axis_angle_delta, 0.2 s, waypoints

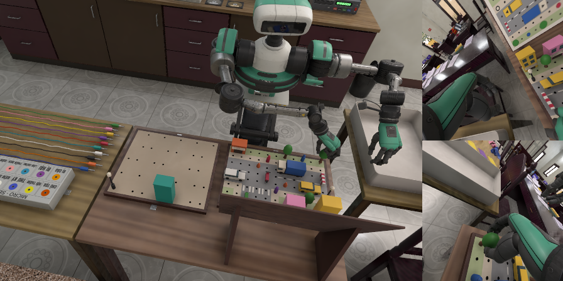R 352 299 890, 1 2 -100, 26 96 2, 30, tips 15 21 124, 25 65 126, 6 67 125, -10 43 56, -22 42 51. L 457 417 1024, 0 0 -100, -99 -17 0, 25, tips 15 -27 124, 24 -67 125, 7 -67 125, -10 -40 66, -22 -39 60. Base. Camera 1218 -101 1790, -68 -8 -73, -17 98 5

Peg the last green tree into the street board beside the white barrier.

right position: 0.2 0.0 -1.0; rotation: -0.82 0.57 -0.01 1.4; gripper: 1.5; thumb: 0.4 3.4 -1.1; index: -0.4 -2.0 -0.7; middle: -0.1 -1.3 -0.5; ring: 0.0 -0.1 0.0; little: 0.0 0.0 0.0
left position: 0.0 0.0 0.0; rotation: 0.98 0.19 0.05 0.3; gripper: 2.6; thumb: 0.0 0.0 0.0; index: 0.0 0.0 0.0; middle: 0.0 0.0 0.0; ring: 0.0 0.0 0.0; little: 0.0 0.0 0.0
base: 0.0 0.0 0.0
